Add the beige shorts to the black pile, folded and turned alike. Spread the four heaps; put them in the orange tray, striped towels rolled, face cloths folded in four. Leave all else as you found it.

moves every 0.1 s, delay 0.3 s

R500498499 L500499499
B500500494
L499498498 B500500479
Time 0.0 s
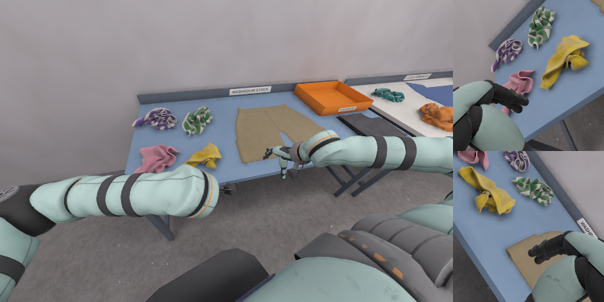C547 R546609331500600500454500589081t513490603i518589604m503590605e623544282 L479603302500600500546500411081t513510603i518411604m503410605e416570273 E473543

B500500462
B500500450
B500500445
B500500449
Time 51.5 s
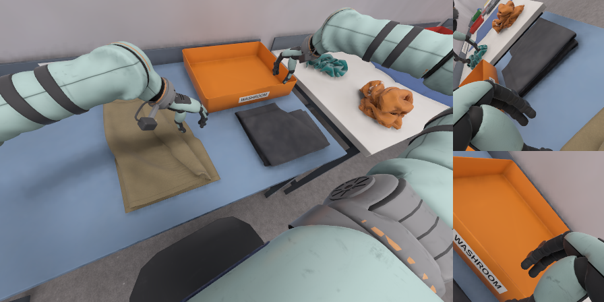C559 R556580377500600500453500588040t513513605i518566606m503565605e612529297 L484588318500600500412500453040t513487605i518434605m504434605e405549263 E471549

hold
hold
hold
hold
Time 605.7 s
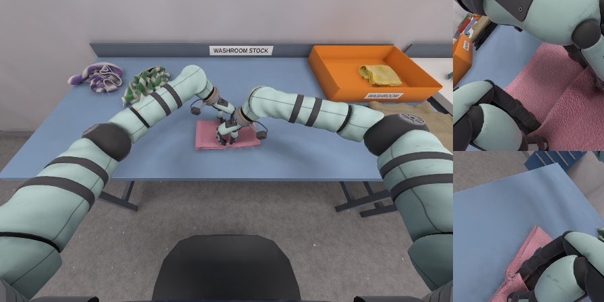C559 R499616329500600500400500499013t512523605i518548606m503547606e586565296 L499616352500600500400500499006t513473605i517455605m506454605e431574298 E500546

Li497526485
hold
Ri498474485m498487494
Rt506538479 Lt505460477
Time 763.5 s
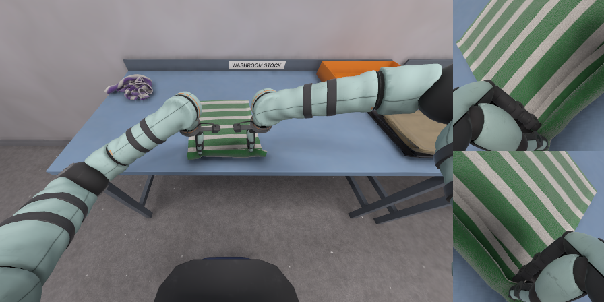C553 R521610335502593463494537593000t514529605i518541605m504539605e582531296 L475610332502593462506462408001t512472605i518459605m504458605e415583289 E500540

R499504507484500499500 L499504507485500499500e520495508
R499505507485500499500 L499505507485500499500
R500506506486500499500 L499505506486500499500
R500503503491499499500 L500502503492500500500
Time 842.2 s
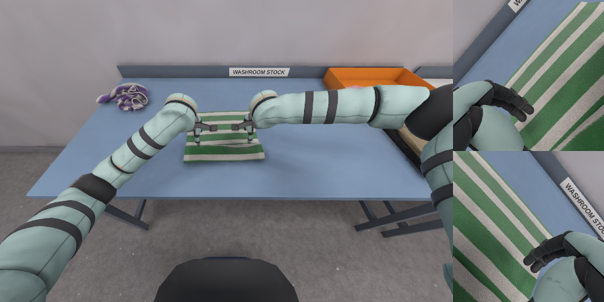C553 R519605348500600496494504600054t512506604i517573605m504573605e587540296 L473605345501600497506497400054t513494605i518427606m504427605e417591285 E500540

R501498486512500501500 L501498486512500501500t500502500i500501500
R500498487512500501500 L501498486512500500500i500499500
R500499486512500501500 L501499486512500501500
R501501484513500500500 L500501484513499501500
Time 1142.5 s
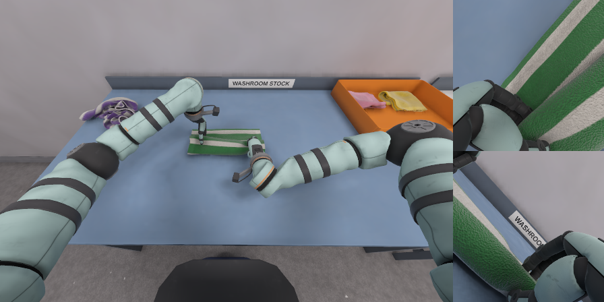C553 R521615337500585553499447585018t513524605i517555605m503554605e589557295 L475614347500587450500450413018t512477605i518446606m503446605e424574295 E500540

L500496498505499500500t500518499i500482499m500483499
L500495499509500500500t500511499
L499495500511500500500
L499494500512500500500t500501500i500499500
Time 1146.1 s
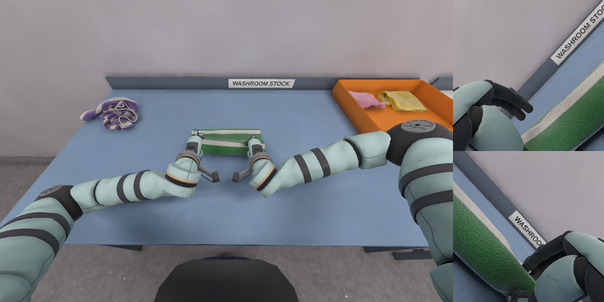C553 R522615337500585553499447585018t513524605i517555605m503554605e589557295 L476607333499585552501552415060t512497604i518425605m503425605e403592277 E500540

L500510501
L500509501
L500508500e499498501
L500504500
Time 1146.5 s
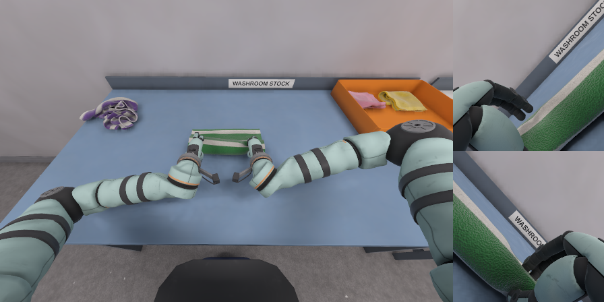C553 R522615337500585553499447585018t513524605i517555605m503554605e589557295 L476611334499585553501553415060t512497604i518425605m503425605e403592276 E500540

L500501500
hold
Lt501501500
Lt501497500i500503500m500503500
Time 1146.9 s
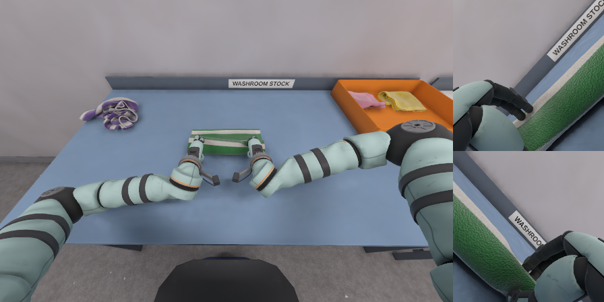C553 R522615338500585553499447585019t513524605i517555606m503555605e589558295 L476614334499585553501553415059t512496604i518425605m503425605e402592276 E500540

L500501501t501492500i500508500m500508500
R500499500 L500501502t500488500i500512500m500512500
L500500502t500488500i500512500m500512500
L500499501t500493500
L500498501t501491499i500506499m500503500
L500499501t500501500i500502500m500502500
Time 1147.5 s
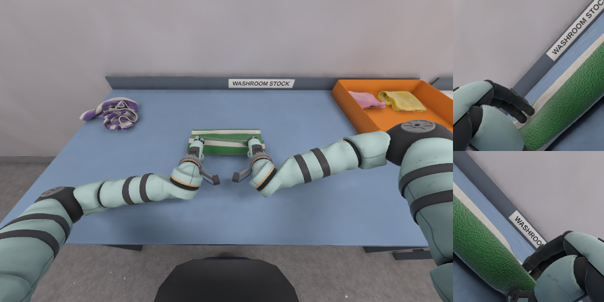C553 R522615338500585553499447585018t513524605i517555606m503555605e589557295 L476615335499585553501553415046t513490604i518431605m503431605e403592276 E500540

L500499501t500497500i500503500m500504500
L500499501t500490498i500508499m500505499
L500499501t502474491i499518495m500509497
L500499501t503469487i499522492m500512496
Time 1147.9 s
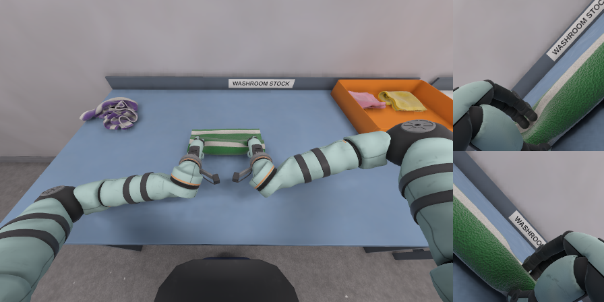C553 R522615338500585553499447585019t513524605i517555606m503555605e589557295 L476615336499585553501553415029t513480604i518440605m503438605e403592276 E500540

L500499502t502481492i499514495m500509497
L500500502t501493498i500507498m500504500
L500500501t500498500i500505499m500501501
L500499501t500500501i500504500
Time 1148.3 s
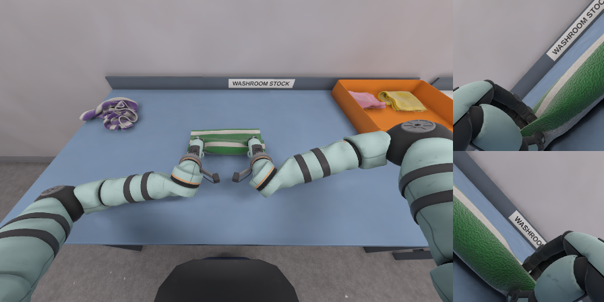C553 R522615338500585553499447585019t513524605i517555606m503555605e589557295 L475615337499585553501553415006t514466601i517449603m503446603e403592277 E500540

L500499501t500502501i500503500
Lt500502501i500502500m500501500
Lt500502501i500501500
Lt499502501m500500501
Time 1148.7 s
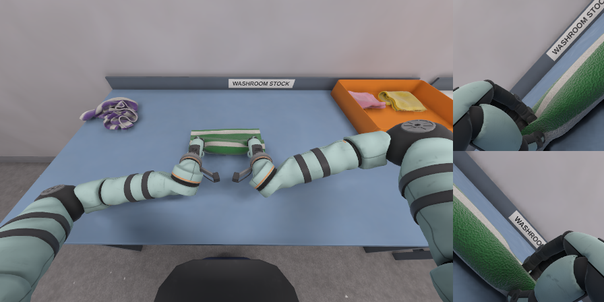C553 R522615338500585553499447585019t513524605i517555606m503555605e589557295 L475615338499585553501553415007t514468602i517449604m503447604e403592277 E500540

Lt499502501i500499501
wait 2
Lm500501500
R500499500499500500500 L500499500499500500500
R500497502495500500500 L500497502494500500500
R500494504490500500500e499481502 L500494504489500500500
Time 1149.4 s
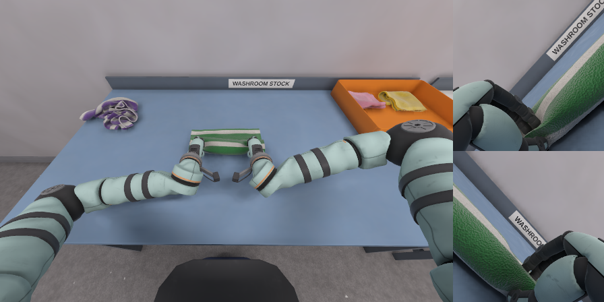C553 R521615338500585553499447585019t513524605i517555606m503555605e589557295 L475615338499585553501553415013t513473604i517449605m503447605e403591277 E500540

R500493505487500500500 L500493505488500500500
R500493505487500500500 L500493505487500500500
R500492505487500500500 L500492504487500499500e503487511
R500492505487500500500 L500492504488500500500
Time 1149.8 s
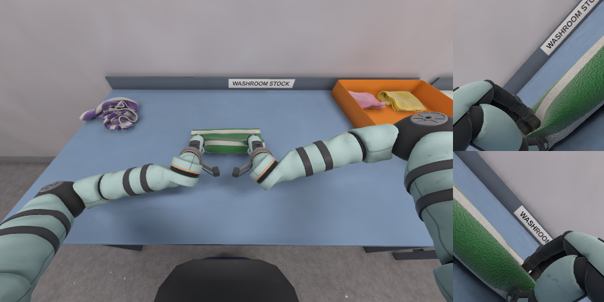C553 R521614338500589546499454589019t513524605i517555605m503554605e589553295 L475614339499589546501546411012t513473604i517449605m503448605e403590279 E500540

R500493506488500500500 L500492506488500500500
R500493507489500500500 L501493507488500500500
R500493507489500500500 L500493507489500500500
R500493507488500500500 L500493507489500500500
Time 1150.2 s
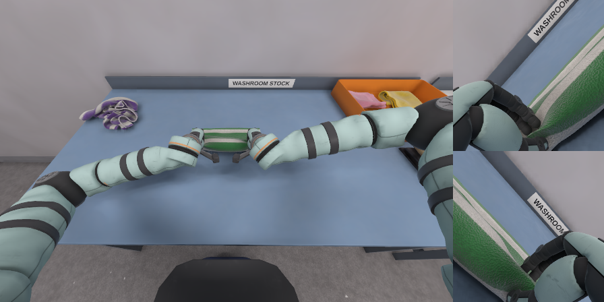C553 R521612341500597525499475597018t513524605i518555606m503554605e589545295 L475612340499597525501525403012t513473604i517449605m503448605e405585282 E500540

R500493507489500500500e494488501 L500493507489500500500
R500494507489500500500 L500494507489500499500
R500495508490500500500 L500495507490500499500
R500497508491500500500 L500497508491500500500
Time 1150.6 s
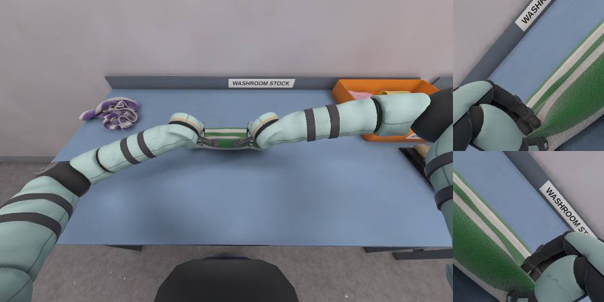C553 R521610344500600508499492600018t513524605i518555606m503554605e588540295 L475610343499600508501508400012t513473604i517449605m503448605e407580286 E500540

R500497508491500500500 L500497509491500501500
R500497509491500500500 L500497508491500500500
R500497508491500500500 L500497508492500500500
R500497508492500500500 L499497508492500500500
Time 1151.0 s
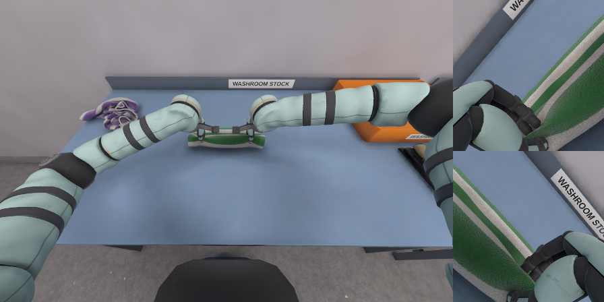C553 R521609347500600492499508600018t513524605i518555606m503554605e586537296 L475609347500600492501492400012t513473604i517449605m503448605e411577290 E500540

R500498508493500500500 L500499508492500500500
R500500508493500500500 L500500508493500500500
R501501508493500500500 L500500508493500500500
R500501508493500500500 L500500508493500500500
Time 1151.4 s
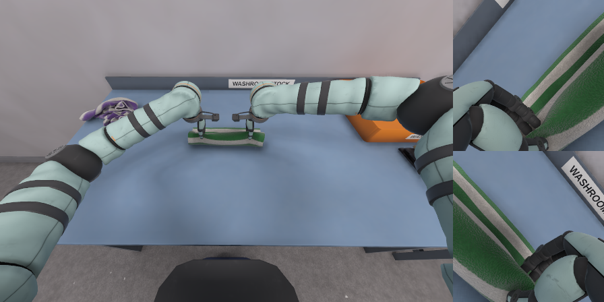C553 R521608351500598479499521598018t513524605i518555606m503554605e582538297 L475608351500598478501478402012t513473604i517449605m503448605e415573293 E500540

R500500508493500500500 L499501508493500500500
R500501508493500499500 L500501507493500500500i500501500
R500502508494500499500 L500502508494500500500
R500503508495500500500 L500503509495500500500
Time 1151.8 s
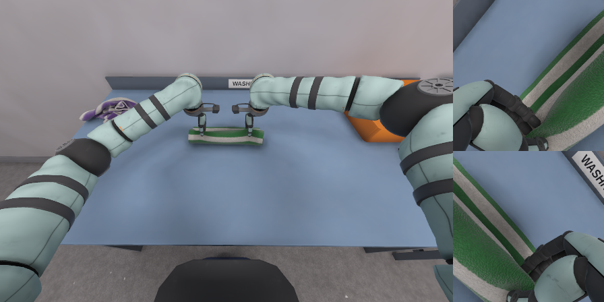C553 R521609355500595467499533595018t513524605i518555606m503554605e578540299 L475609354500594467501467406012t513473604i517449605m503448605e421571295 E500540

R500503509495500500500 L500503509495500500500
R500504508495500500500 L500503508496500500500
R500504506497500500500 L500503506497500500500
R500502504499500500500 L500502504
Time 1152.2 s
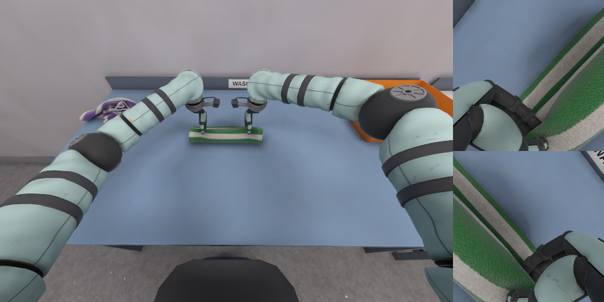C553 R521611359501591458499542591018t513524605i518555606m503554605e571544301 L475611359500590457501457410012t513473604i517450605m503448605e428569298 E500540

R500501504499500500500 L499502503500500500500
R500502503 L499502503
L500501501500500500500
hold
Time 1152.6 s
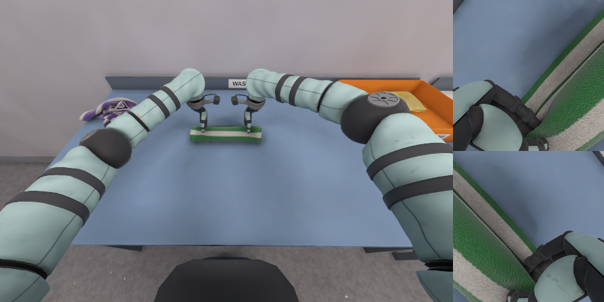C553 R521612362501589454499546589018t513524605i518555606m503554605e565548301 L475613362500588453501453412012t512474604i517450605m503448605e434567299 E500540

hold
R500499501497500500500t500501500
R500498501495500500500t499496500i500505500m500505501
R500498500499500500500t499486500i500514500m500515501 L499500499
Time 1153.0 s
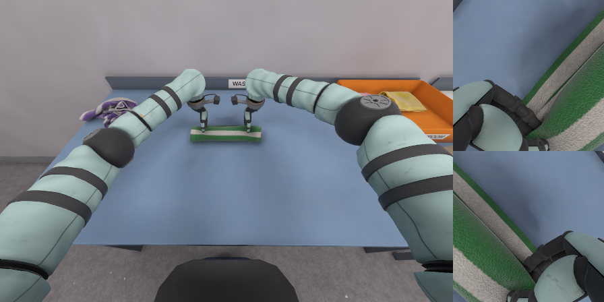C553 R521613363501588453499547588019t513523605i518555606m503554605e563549302 L475613363500588453501453412013t512475604i517450605m503448605e435567299 E500540

R500497499505500500500t500481500i500520500m500521501
R501495498509500500500t500482500i500517500m500518500
R501494499511500500500t500487499
R500493499512500500500t500495499e515488498
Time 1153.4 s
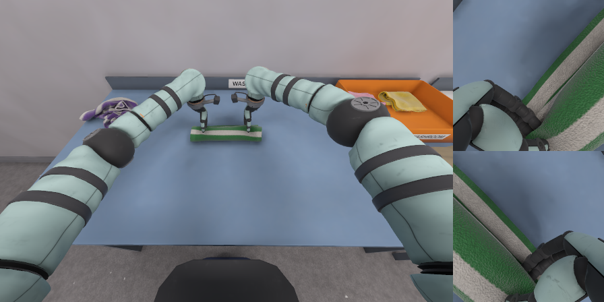C553 R521613363501587451499549587034t513516605i518563606m503562606e560550302 L475613363500588453501453412013t512475605i517450605m503448605e436567299 E500540

R500492498513500500500
R500492497514500500500
R500490496515500501500
R500489494513500501500
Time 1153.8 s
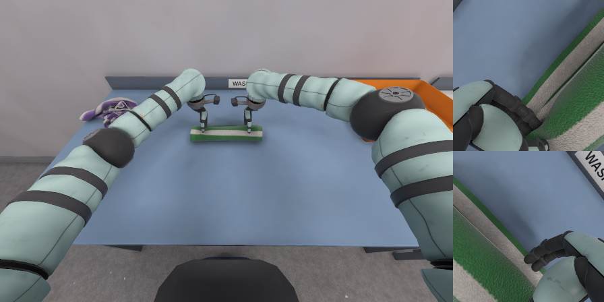C553 R521611364501594467499533594062t513502604i518576606m503576606e568545301 L475613363500588453501453412013t512475605i517450605m503448605e435567299 E500540

R499488493511500500500
R500488493510500500500
R500488493510500500500
R500491489511500500500
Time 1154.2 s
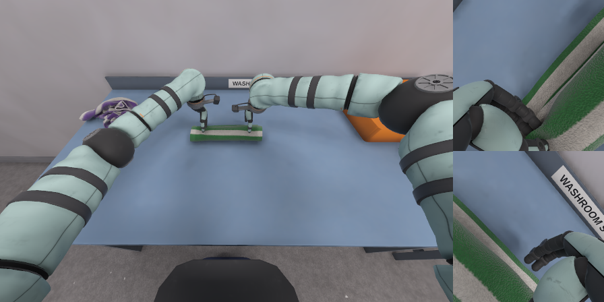C553 R521607363500599488499512599062t513502604i518576606m503577606e576539299 L475613363500588453501453412013t512475605i517450605m503448605e435567299 E500540

R500494485513500500500
R500495483514500500500
R500496483514500500500
R500499485514500500500e505504499
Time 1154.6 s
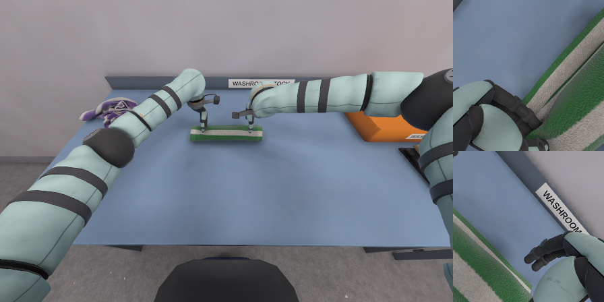C553 R521603360500600505499495600062t513502604i518576606m503577606e581535297 L475613363500588453501453412013t512475605i517450605m503448605e435567299 E500540

R500501488513500500500
R500502489513500500500
R500503490513500500500
R500505492511500500500
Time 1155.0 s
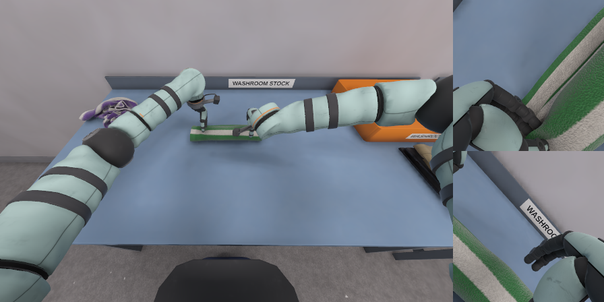C553 R521602354500596527499473596062t513502604i518576606m503577606e586535295 L475613363500588453501453412013t512475605i517450605m503448605e435567299 E500540

R500507494510500500500
R499508494509500500500
R499507495508500500500e496513502
R500504497505500500500
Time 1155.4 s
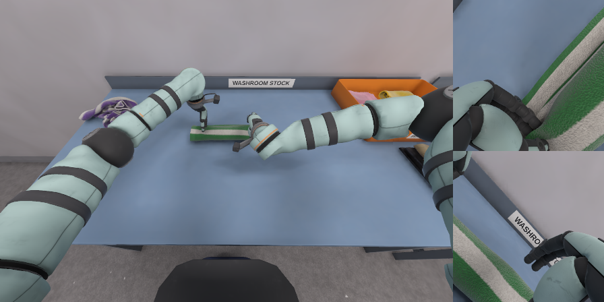C553 R521604351499590544499456590062t513502604i518576606m503577606e587540296 L475613362500588453501453412013t512475605i517450605m503448605e435567299 E500540

hold
hold
hold
R500502500
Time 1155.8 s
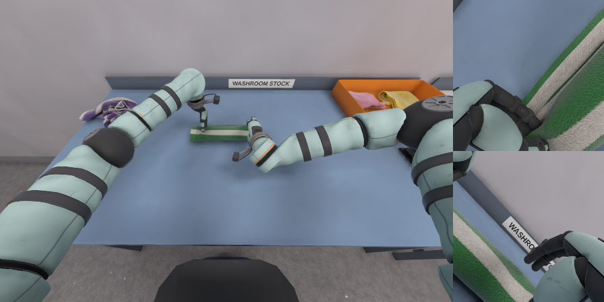C553 R521607350499585553499447585062t513502604i518576606m503577606e587546296 L475613363500588453501453412013t512475605i517450605m503448605e435567299 E500540

R500506501
R500507502
R500507502
R499507501
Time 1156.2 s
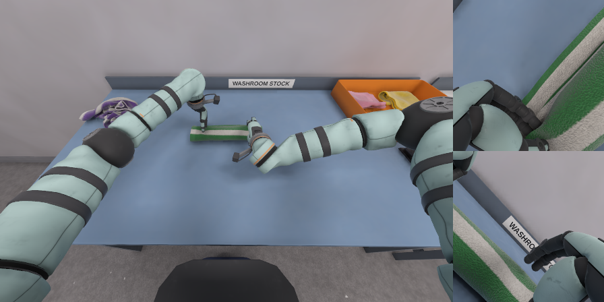C553 R521608350499585553499447585062t513502604i518576606m503577606e587546296 L475613363500588453501453412013t512475605i517450605m503448605e435567299 E500540

R499507501
R500507501
R500507502
Re495502502
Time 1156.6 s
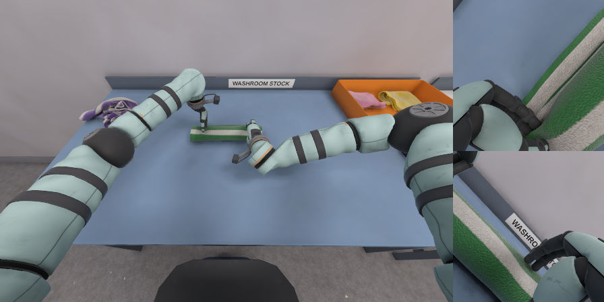C553 R521612351499585552499448585062t513502604i518576606m503577606e586549297 L475613363500588453501453412013t512475605i517450605m503448605e435567299 E500540

hold
R500501500
hold
Rt500504501i500499500m500497500
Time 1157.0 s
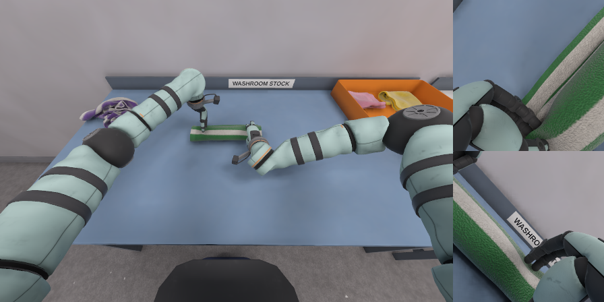C553 R521614352499585553499447585061t513503604i518576606m503577606e585551297 L475613363500588453501453412013t512475604i517450605m503448605e435567300 E500540

R500501501t500510501i500493500m500492500
R500501502t500513501i500490500m500488500
R500500502t500510500i500490500m500488500
R500499502t500508500i500489500m500488500
R500499501t500508499i500488499
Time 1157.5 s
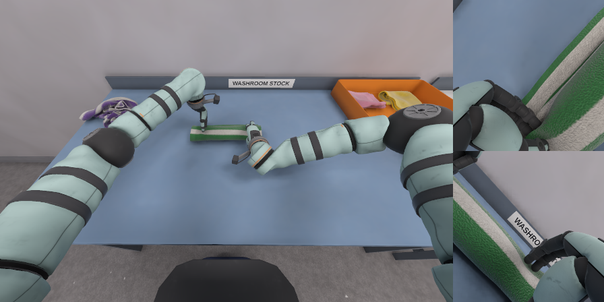C553 R521614352499585552499448585056t513507605i518575606m503574606e585550297 L475613363500588453501453412013t512475605i517450605m503448605e435567299 E500540

R500499501t500504499i500494499
R500500502t500505499i500494499m500495499
Rt501513497i500491498m500494498
R500500501t503527491i500482495m501490496
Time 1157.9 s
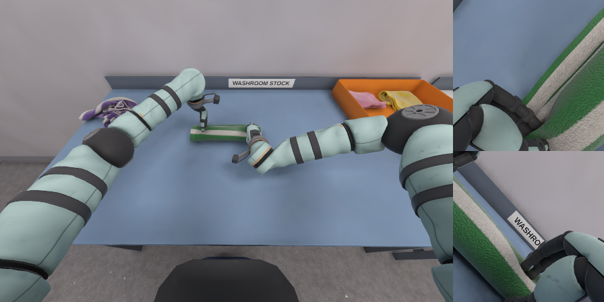C553 R521614353499585553499447585032t512517605i518562606m503562606e585551297 L475613363500588453501453412013t512475605i517450605m503448605e435567299 E500540

R500500502t505534485i499477492m501487495
R500500502t503525488i499482493
R500500502t502517493i499486495m500491498
R500500502t502511496i500489497m500493499
